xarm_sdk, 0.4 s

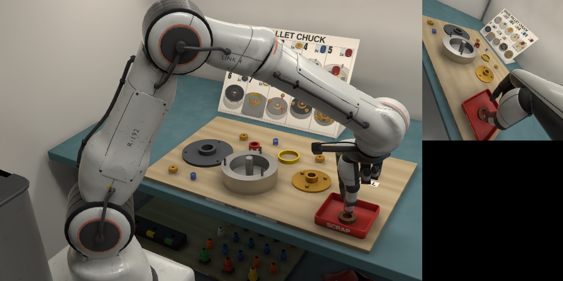R 514 -308 67, 0 0 -100, 88 48 0, 15, tips 22 41 177, 22 93 178, 9 62 106, -14 58 93, -31 55 85. Base. Camera -450 -595 776, 72 49 -49, 53 -85 -6
arm.set_servo_cartesian([514.2, -308.2, 67.0, -179.9, 0.0, 118.8])
arm.set_gripper_position(95)
arm.move_thumb(21.5, 40.8, 177.0)
arm.move_index(22.1, 92.8, 178.4)
arm.move_middle(8.6, 61.8, 105.5)
arm.move_ring(-14.1, 57.5, 93.3)
arm.move_little(-30.6, 55.2, 84.6)
base.move(0.0, 0.0, 0.0)

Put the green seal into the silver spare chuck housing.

arm.set_servo_cartesian([567.8, -307.7, 73.6, -179.8, -0.3, 116.4])
arm.set_gripper_position(44)
arm.move_thumb(21.6, 46.9, 175.1)
arm.move_index(22.3, 85.6, 176.3)
arm.move_middle(8.6, 62.2, 104.1)
arm.move_ring(-14.1, 56.5, 92.9)
arm.move_little(-29.4, 55.4, 83.2)
